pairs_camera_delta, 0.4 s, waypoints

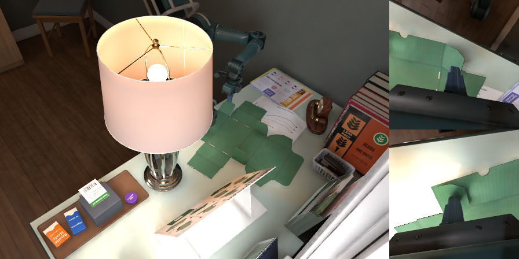R 49 11 1480, -5 66 75, 65 -54 53, 0. L 178 -153 1554, -4 65 76, 59 -60 54, 0. Base. Camera 1136, 5 -66 -75

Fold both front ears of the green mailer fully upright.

R: position x=-1 y=+7 z=+6 rotation rx=-0.2 ry=-0.2 rz=+0.2 | L: position x=+19 y=+6 z=+47 rotation rx=+0.4 ry=-0.1 rz=+0.1
